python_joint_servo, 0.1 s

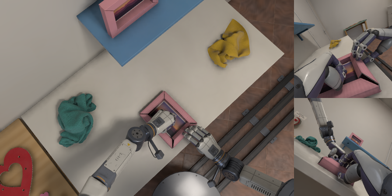R joints -44 21 -11 112 31 34 -20, 345 -212 810, 85 11 -51, 51 6 86, 22, tips 15 30 124, 21 65 126, 4 69 127, -12 64 121, -28 66 109. L joints 73 1 -121 71 -3 18 91, 423 -206 794, -22 -36 -91, -10 93 -35, 0, tips 21 -44 80, 18 -44 123, 6 -44 74, -10 -40 66, -23 -39 60. Torso joints 720. Base. Camera 390 -26 1816, 18 -16 -97, -67 -75 0
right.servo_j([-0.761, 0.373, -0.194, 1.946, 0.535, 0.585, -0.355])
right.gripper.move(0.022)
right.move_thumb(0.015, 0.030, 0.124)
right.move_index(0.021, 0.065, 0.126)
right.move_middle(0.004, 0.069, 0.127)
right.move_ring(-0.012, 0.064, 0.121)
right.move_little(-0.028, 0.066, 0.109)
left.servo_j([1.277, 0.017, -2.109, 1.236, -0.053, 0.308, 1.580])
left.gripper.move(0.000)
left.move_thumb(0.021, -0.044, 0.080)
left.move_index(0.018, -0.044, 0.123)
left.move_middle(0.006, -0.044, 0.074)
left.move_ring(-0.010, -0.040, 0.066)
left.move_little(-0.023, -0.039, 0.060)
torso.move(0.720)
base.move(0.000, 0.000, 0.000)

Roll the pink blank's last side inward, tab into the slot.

right.servo_j([-0.779, 0.353, -0.160, 1.995, 0.565, 0.462, -0.385])
right.gripper.move(0.007)
right.move_thumb(0.015, 0.029, 0.125)
right.move_index(0.021, 0.063, 0.126)
right.move_middle(0.005, 0.059, 0.124)
right.move_ring(-0.012, 0.064, 0.122)
left.servo_j([1.259, 0.008, -2.122, 1.211, -0.057, 0.315, 1.577])
left.move_index(0.020, -0.033, 0.117)
left.move_little(-0.022, -0.039, 0.061)
torso.move(0.719)
